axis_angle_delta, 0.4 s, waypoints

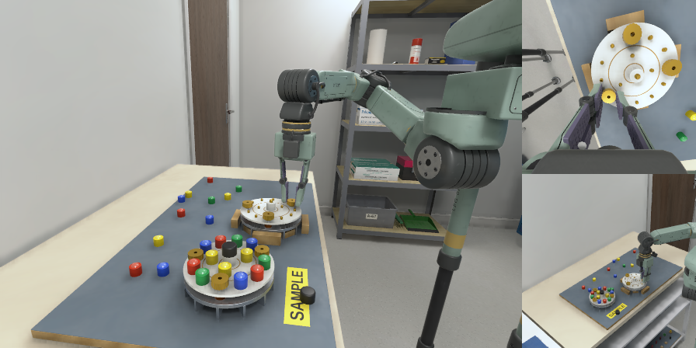R 549 -16 84, 0 0 -100, 98 -19 0, 22. Base. Camera 542 596 315, 13 -95 -28, -99 -14 2

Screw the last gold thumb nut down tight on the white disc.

position: 0.0 0.0 -0.1; rotation: 0.00 0.00 -1.00 1.5; gripper: 0.0
base: 0.0 0.0 0.0
